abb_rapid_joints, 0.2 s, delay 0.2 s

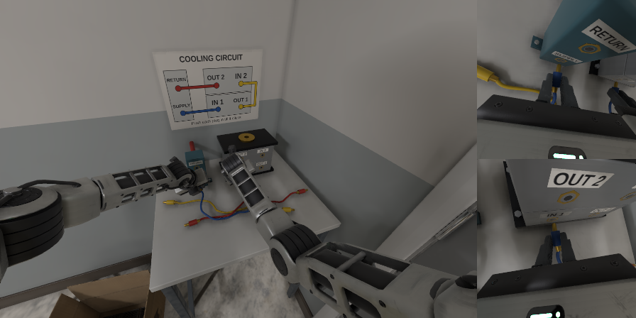R joints 41 -9 -8 55 152 69 6, 651 -184 47, 53 -32 -78, 4 -91 41, 17. L joints 77 6 -108 53 -114 37 73, 639 1 48, 53 -23 -82, 6 -95 30, 16. Torso joints 473. Base. Head -15 36. Camera 125 -23 542, 78 -21 -59, -26 -97 0
T_ROB_R: MoveAbsJ [40.7,-8.8,-7.7,55.2,151.5,68.5,5.6], vmax, fine, tool0;
T_ROB_R: g_MoveTo 16.5;
T_ROB_L: MoveAbsJ [76.6,5.9,-107.5,52.5,-113.9,37.0,72.7], vmax, fine, tool0;
T_ROB_L: g_MoveTo 16.5;
Set_torso [472.8];
Set_base [0.0,0.0,0.0];
Set_head [-14.9,36.0];

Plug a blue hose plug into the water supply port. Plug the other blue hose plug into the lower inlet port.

T_ROB_R: MoveAbsJ [43.8,-8.9,-7.0,50.5,152.3,67.6,4.6], vmax, fine, tool0;
T_ROB_R: g_MoveTo 0.0;
T_ROB_L: MoveAbsJ [75.9,4.0,-106.3,47.4,-110.6,36.6,67.4], vmax, fine, tool0;
T_ROB_L: g_MoveTo 0.0;
Set_base [-0.1,0.0,0.0];
Set_head [-15.0,36.0];
